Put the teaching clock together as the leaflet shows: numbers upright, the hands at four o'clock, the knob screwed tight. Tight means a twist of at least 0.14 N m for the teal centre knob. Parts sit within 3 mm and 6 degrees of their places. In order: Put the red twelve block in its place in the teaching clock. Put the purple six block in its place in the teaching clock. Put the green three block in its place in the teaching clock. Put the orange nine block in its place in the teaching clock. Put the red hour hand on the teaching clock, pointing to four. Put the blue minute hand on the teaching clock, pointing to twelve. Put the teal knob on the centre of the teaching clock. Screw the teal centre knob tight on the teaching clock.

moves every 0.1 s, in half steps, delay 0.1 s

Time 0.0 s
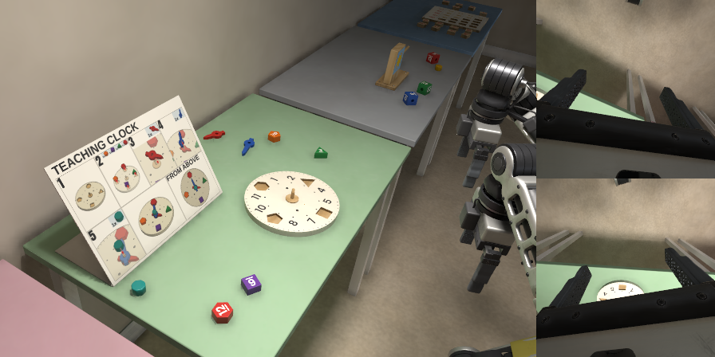C537 R613643456500600500477500403110e655621505 L596650392500600500477500403110e607628329

hold
R500494500 L500494500
R500480500e500482500 L500480500e500482500
R500464500e500464500 L500464500e500464500
R500452498e500454498 L500452500e500454500
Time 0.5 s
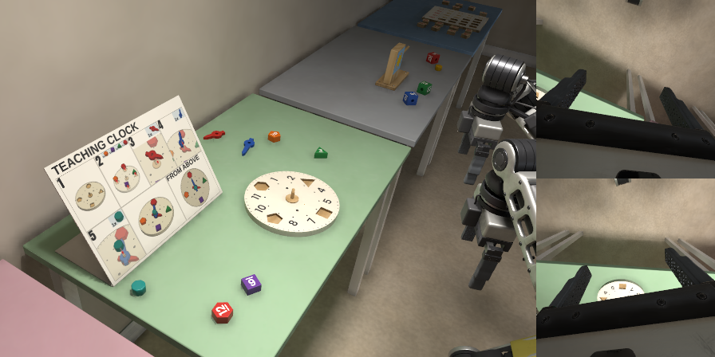C537 R613638456500600500477500403110e655617505 L596646392500600500477500403110e607624329

R500452500e500454498 L500452500e502454502
R500456500e500458498 L500456500e500456502
R500458500e500460500 L500458500e500460500
R500466500e500462502 L500466500e498464498
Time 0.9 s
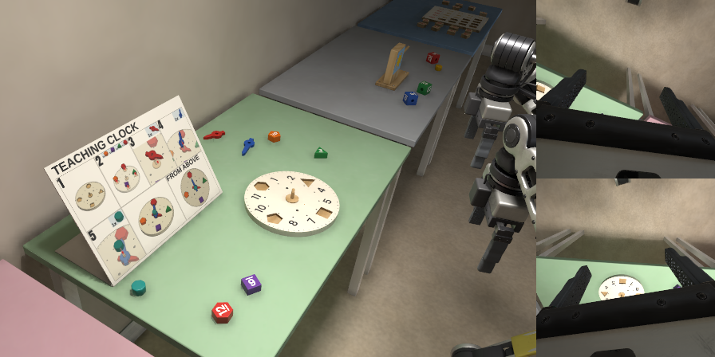C537 R613629456500600500477500403110e655609504 L596637392500600500477500403110e607616329

R500482500e501474506 L500482500e499474496
hold
hold
hold
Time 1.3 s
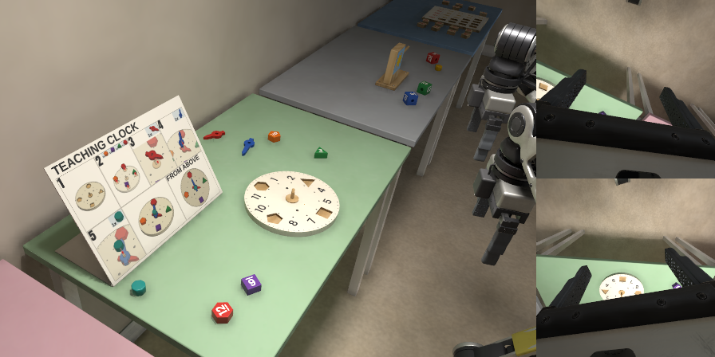C537 R613626456500600500477500403110e655604505 L596633392500600500477500403110e607611329

hold
hold
B503500495
B511500484
B521499470
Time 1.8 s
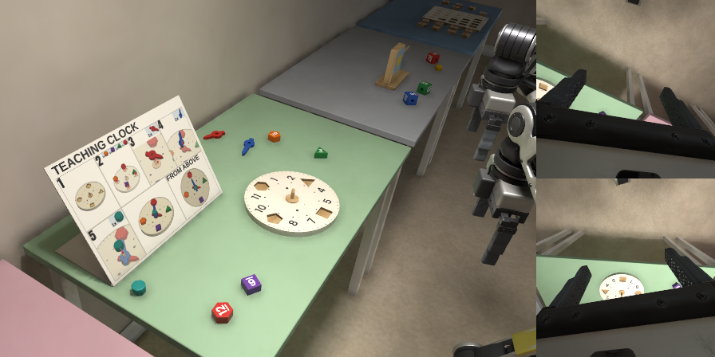C537 R613626456500600500477500403110e655604505 L596633393500600500477500403110e606611329

R498502504 B531499457
L498502504 B539498446
B545498437
R500500502 L500500504 B549497431
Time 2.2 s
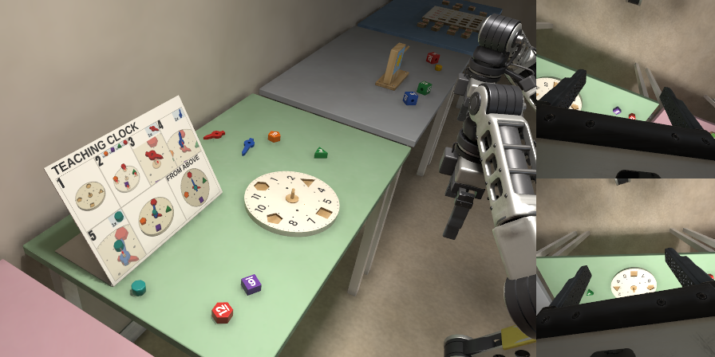C537 R609626470500600500465500406110e657604513 L584633409500600500465500406110e586611345

B551497428
B551496428
B549497430
B545497436
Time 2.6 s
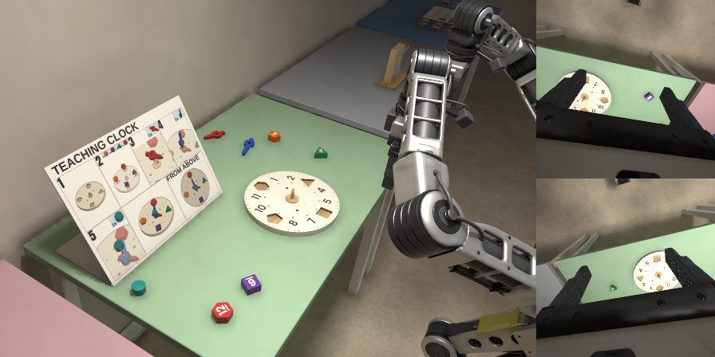C537 R605626494500600500446500416110e661604526 L568633441500600500446500416110e556611377

B539498444
B531498455
B522499468
L500498496 B513500481
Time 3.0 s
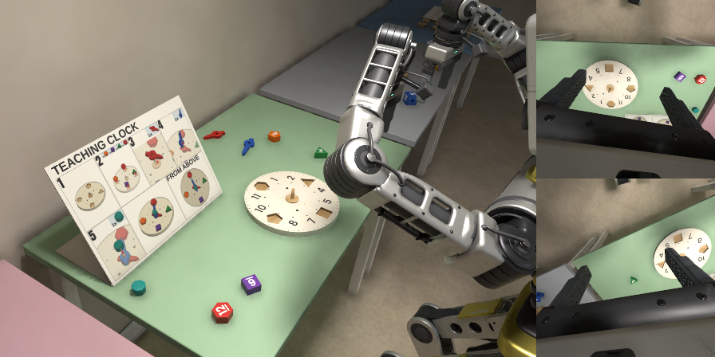C537 R607626515500600500432500427110e667604536 L560633468500600500432500427110e538611407

B506500496
R498500498 L499500496 B510500512
R498500498 B523501527
R494502501 B538502541
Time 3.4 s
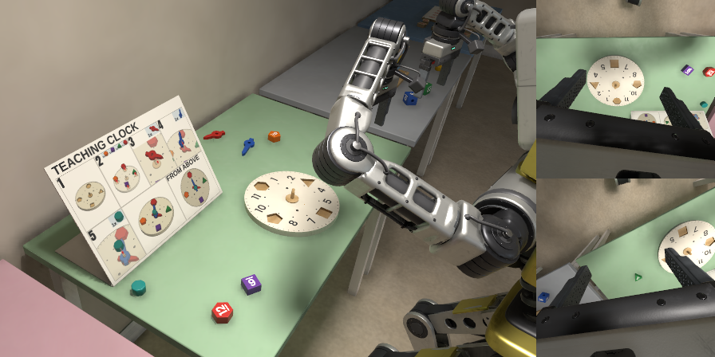C537 R604625519499600500431500427110e661604541 L557633472499600500431500427110e532611412

B549502553
L498500500 B556503561
R498500500 B560503565
L498500498 B561503566
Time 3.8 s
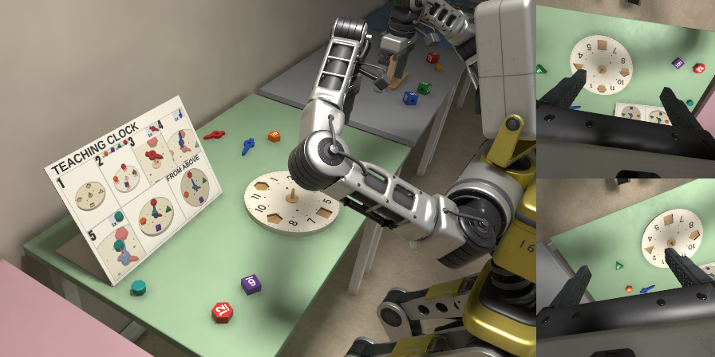C537 R576626524500600500442500418110e633604553 L536633471500600500442500418110e522611408

B558503563
B551503556
B541503546
B528502533
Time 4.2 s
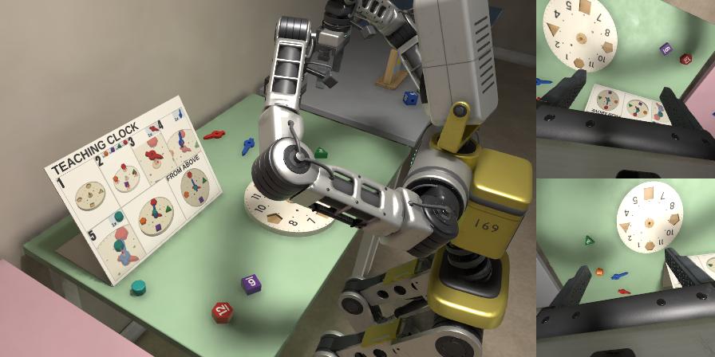C537 R539626524500600500459500409110e589604564 L510633465500600500459500409110e508611400

B515500518
R506498501 L504498502
hold
hold
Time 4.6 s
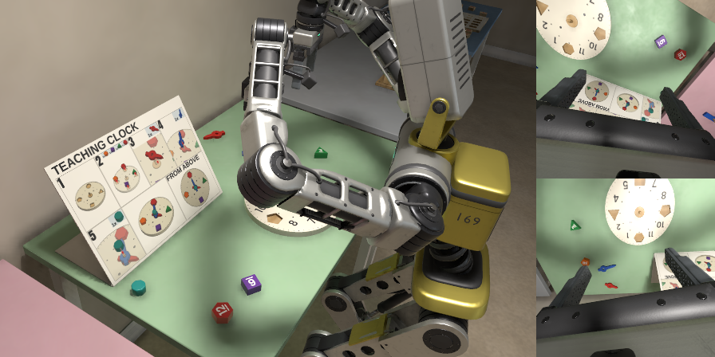C537 R527626522500600500465500406110e574604565 L502633461500600500465500406110e504611397

hold
hold
hold
hold
R503508506500510500500e513496506 L497512492500494500500e504496484
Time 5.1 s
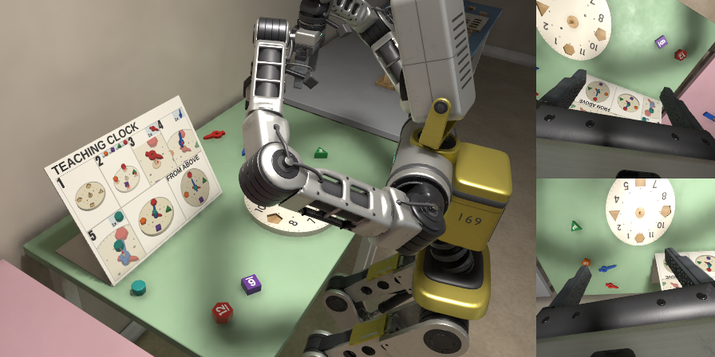C537 R528626522500600500465500406110e575604565 L502633461500600500465500406110e505611397

R506520513500522500500e529490512 L495526479500484500500e510494465
R513536524500540500500e548486518 L489546460500470500500e518494440
R520552537500558500460e562488524 L485566444500456500460e524498422
R526570550500576500460e564506534 L480580431500446500460e523518416
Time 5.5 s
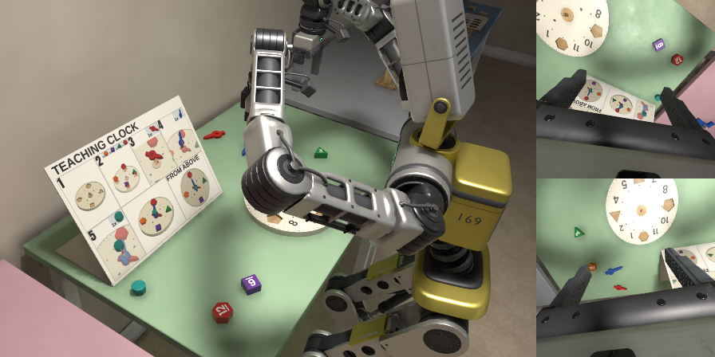C537 R530632526500600500444500417110e585601569 L500641455500600500481500402110e508610385

R531580556500588500460e562528540 L479588427500442500461e518538418
R531584558500592500500e557538541 L479592425500442500500e522548422
R531584558500594500460e556542537 L479592423500442500500
R533586559500594500485e556546533 L479590423500442500500
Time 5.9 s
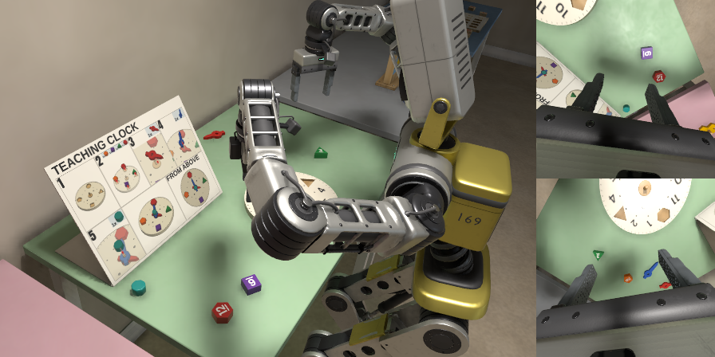C537 R535647537500600500408500460077e595606575 L496658441500600500519500402062e511617372

R533586559500594500500e555548529 L479590425500440500500
R531584558500594500500e553550525 L477590425500440500500
R531584558500594500500e554552521 L477592423500442500500
R533584559500594500500 L479592425500444500500
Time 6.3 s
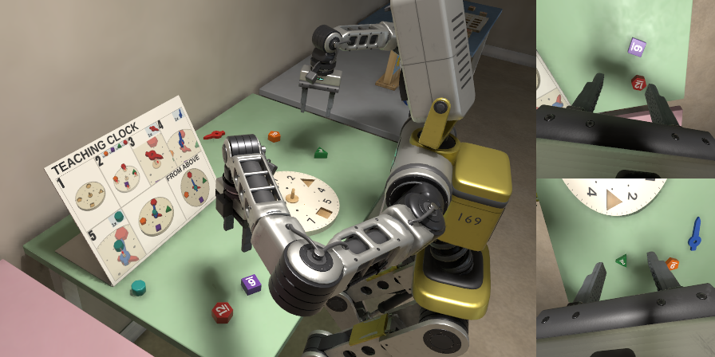C537 R542666550500600500405500530062e607617582 L491678424500600500561500420062e518628357

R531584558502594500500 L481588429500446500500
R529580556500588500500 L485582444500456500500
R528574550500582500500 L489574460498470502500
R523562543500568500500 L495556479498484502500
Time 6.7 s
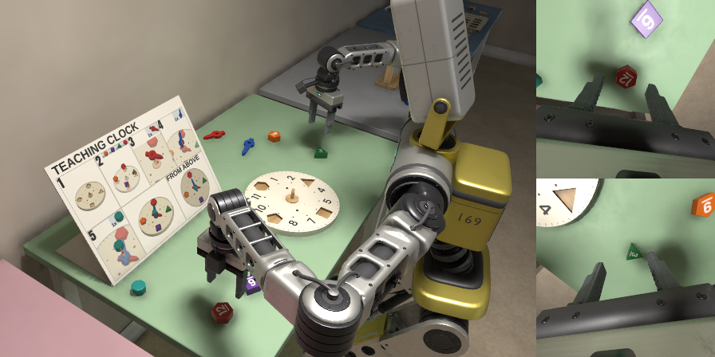C537 R550686564500600499453500588062e620632585 L487700408500600501588500452062e527638348

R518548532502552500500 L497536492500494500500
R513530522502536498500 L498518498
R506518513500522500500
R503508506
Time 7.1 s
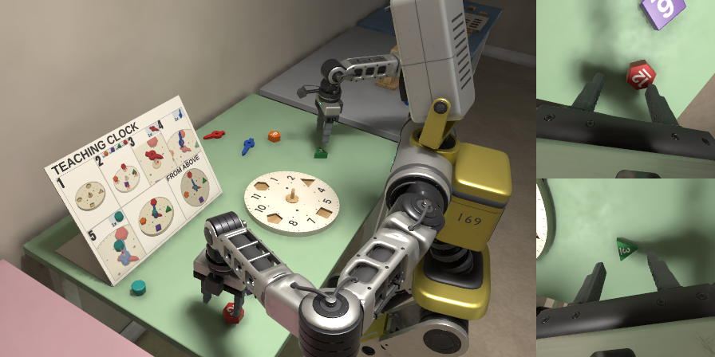C537 R554695570500600500486500599062e624636585 L486707406500600500590500457062e527639348

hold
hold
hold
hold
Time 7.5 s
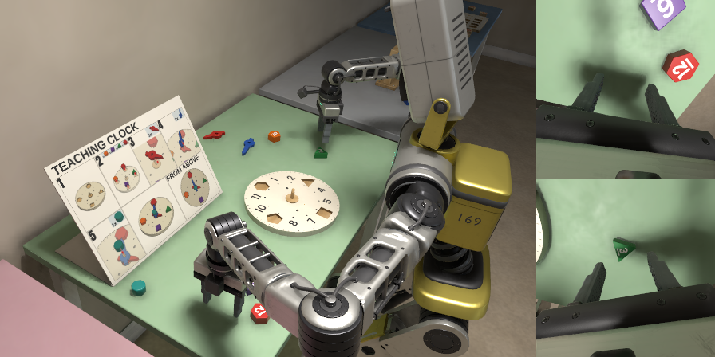C537 R554696570500600500490500599062e625637585 L486707406500600500590500456062e527639348

L506484501
L516468502
L548464502500498500500
L580474504500496500500
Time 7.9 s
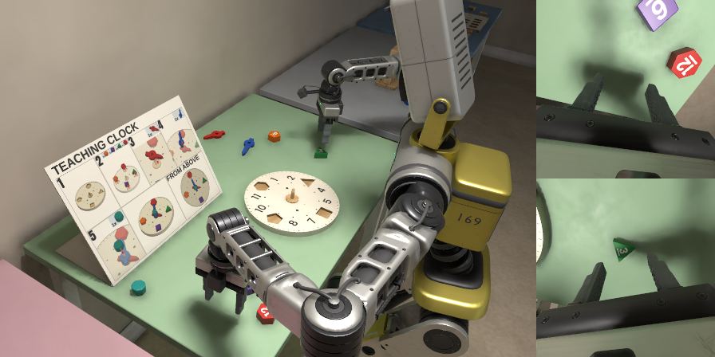C537 R554696570500600500489500599062e625637585 L489702407500600500590500456062e530639346

R500500500 L590500503
L582524502500498500500
L552534500
L522530501
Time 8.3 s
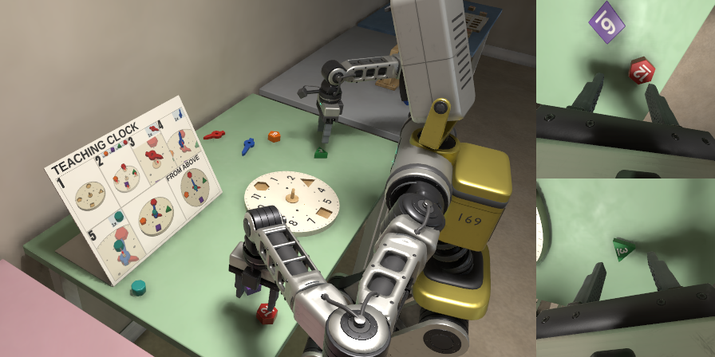C537 R554696570500600500489500599062e625637585 L507703407500600500591501458062e537641342

L506518501
hold
hold
L506508501500502500500
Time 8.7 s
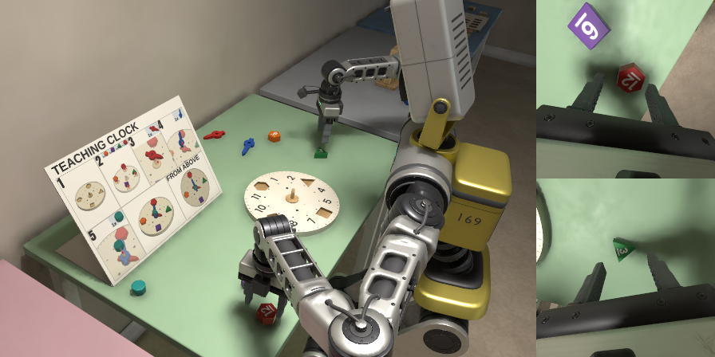C537 R554696570500600500489500599062e625636585 L509706407500600500591500458062e537642342

L512516501500504500500
L510520501
L504520500
L502514500
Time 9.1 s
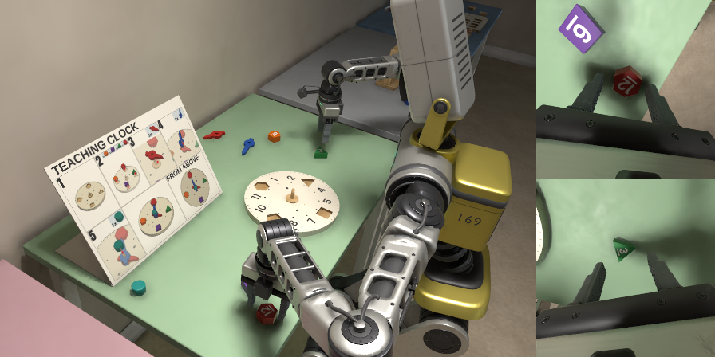C537 R554696570500600500489500599062e625637585 L510709408500600500590500457062e537642342

hold
hold
L500500500500500500472
hold
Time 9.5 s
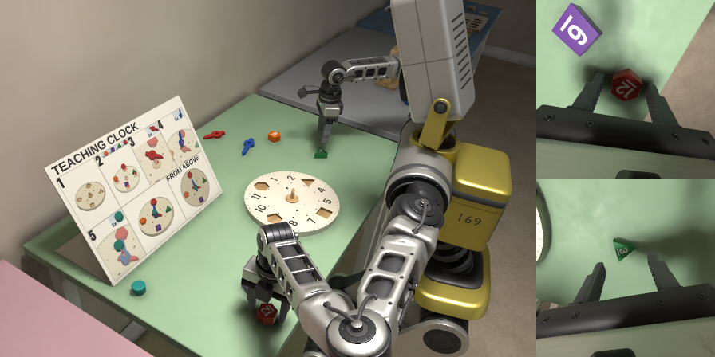C537 R554696570500600500489500599062e625637585 L510711408500600500590500457062e537642342

hold
hold
L500496500
L500476500500500500494
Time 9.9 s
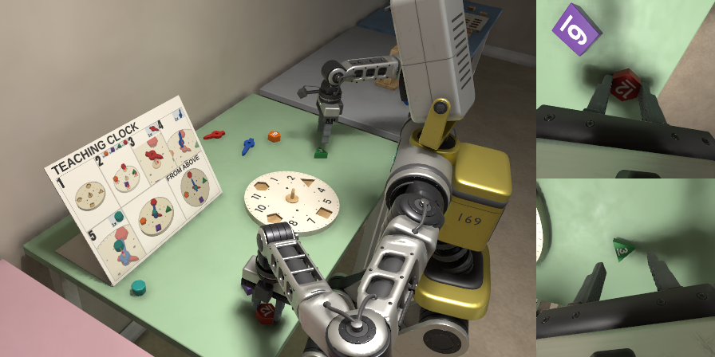C537 R554696570500600500489500599062e625637585 L510711408500600500590500457039e537642342

L500454500
L500446500
L500452500
L500472500
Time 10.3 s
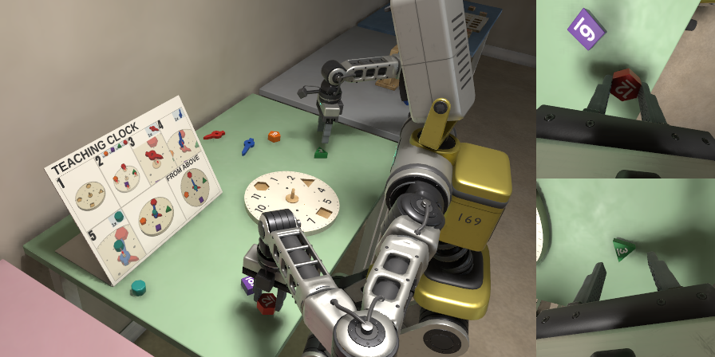C537 R554696570500600500489500599062e625637585 L510700408500600500590500457039e538641341

hold
hold
L500500500
L500500502500502500500
L498500516500506500500
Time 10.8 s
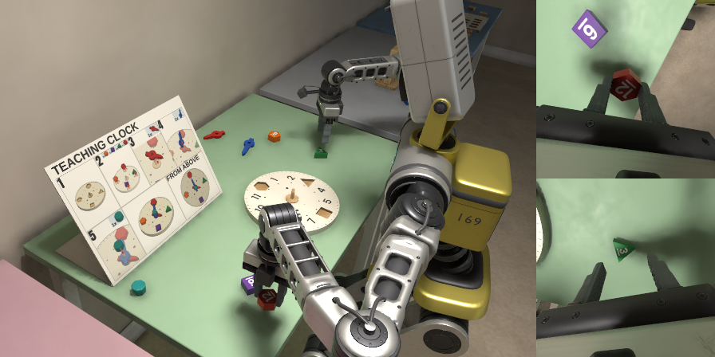C537 R554696570500600500489500599062e625637585 L510699408500600500590500456039e538641341

L497500538500510500500e459482525
Re498506500 L497500572500520500500e421468551
L496500600500530500500
L496500616500534500500
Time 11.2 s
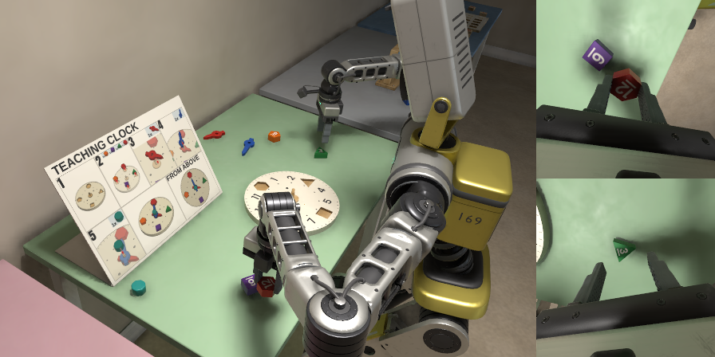C537 R554696570500600500489500599062e625637585 L510699419500600500584500446039e528637347

L495498624502536500500
L494498626502538500500e418474627
L494500626502538500500
L494500626502536500500
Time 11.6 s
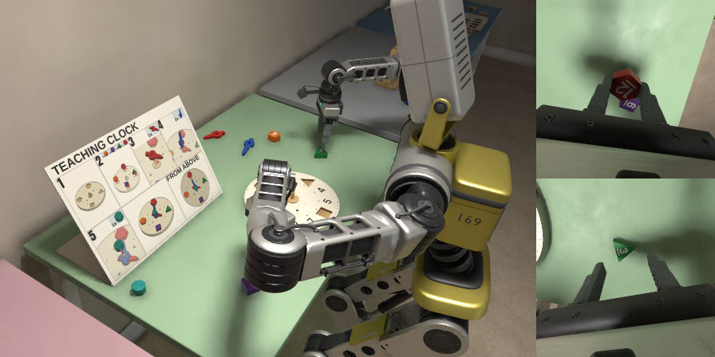C537 R554696570500600500489500599062e625637585 L509699446500600499566500425039e507631372

L495500624502536500500
L496500627502538500500
L494498626502538500500
L494500626502538500500e499504623
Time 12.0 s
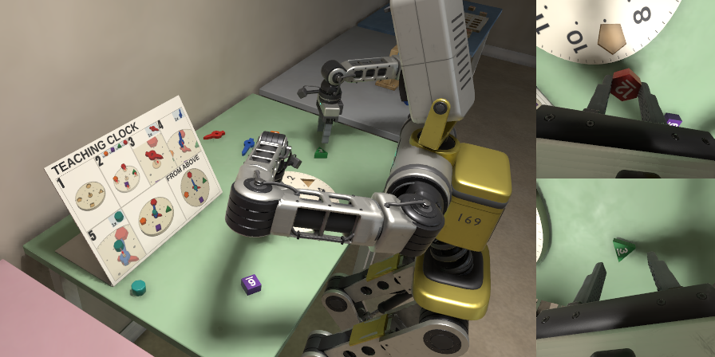C537 R554696570500600500489500599062e625638585 L508699477500600499540499408039e498631407

L492500626502538500500
L492500626502536500500
L493500622502536500500
L494508610502532500500
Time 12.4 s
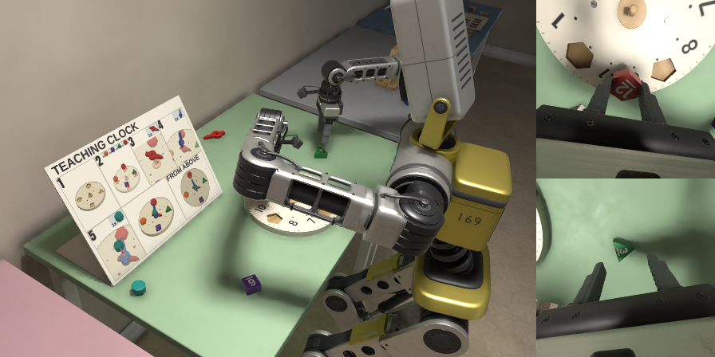C537 R554696570500600500489500599062e625637585 L507699504500600500513500401039e502634433

L495518588502526500500
L495524554502518502500
L495526524
L495518507
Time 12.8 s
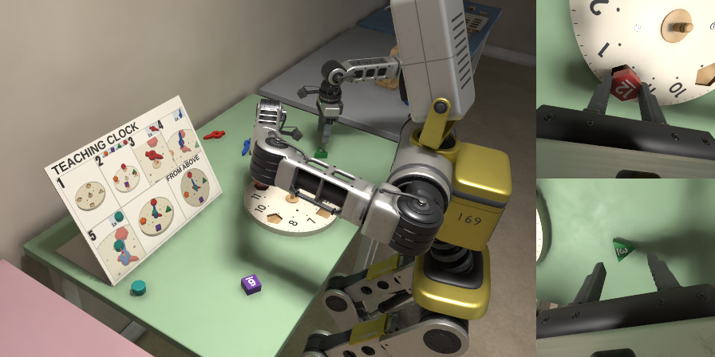C537 R554696570500600500489500599062e625637585 L507704517500600500499500400039e508638446

hold
hold
hold
L500504498
L500508498
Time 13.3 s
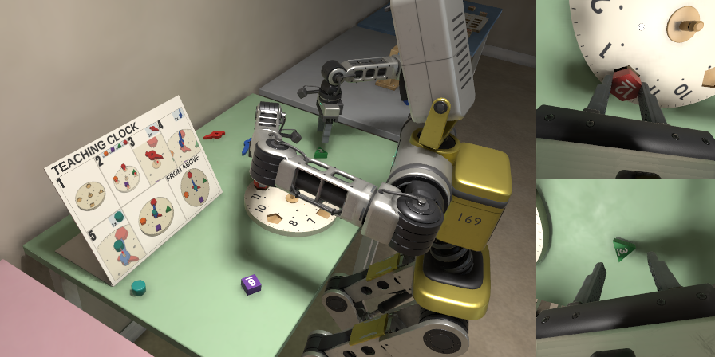C537 R554696570500600500489500599062e625637585 L506705518500600500500500400039e508639446

L500510500
L500512500
L500514500
L500514500
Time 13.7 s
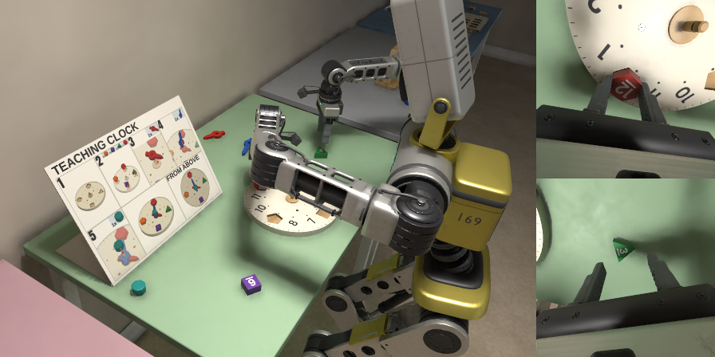C537 R554696570500600500489500599062e625637585 L507708517500600500500500400039e508640446

hold
hold
L500502500500500500523
hold
